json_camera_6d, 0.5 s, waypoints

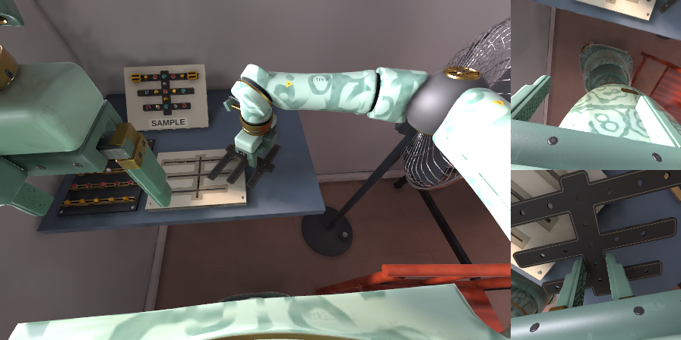R 3 -32 555, 1 55 84, 51 -72 47, 27. L -153 27 201, 0 56 83, 100 -7 4, 110. Base. Camera 506, 0 -55 -83
{"right": {"position": [0.003, -0.032, 0.555], "rotation": [-0.858, -0.427, 0.285, 0.513, -0.720, 0.467], "gripper": 0.027}, "left": {"position": [-0.153, 0.027, 0.201], "rotation": [-0.079, -0.829, 0.554, 0.997, -0.066, 0.043], "gripper": 0.110}, "base": [0.000, 0.000, 0.000]}

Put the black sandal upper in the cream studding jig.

{"right": {"position": [-0.111, -0.003, 0.536], "rotation": [-0.410, -0.761, 0.503, 0.912, -0.338, 0.232], "gripper": 0.015}, "left": {"position": [-0.153, 0.027, 0.201], "rotation": [-0.079, -0.829, 0.554, 0.997, -0.066, 0.043], "gripper": 0.110}, "base": [0.000, 0.000, 0.000]}
